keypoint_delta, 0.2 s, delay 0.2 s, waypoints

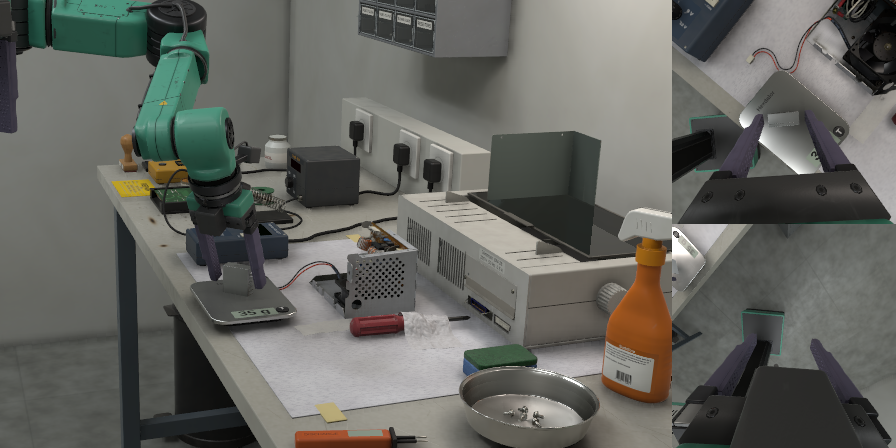R -370 222 1067, 0 100 0, -41 0 -91, 80. L -124 480 1359, 15 93 33, 91 0 -41, 60. Camera 1327, 1 28 96, 100 -3 0

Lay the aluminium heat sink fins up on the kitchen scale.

R500500500501500499501499499 L522491550456516411464516408
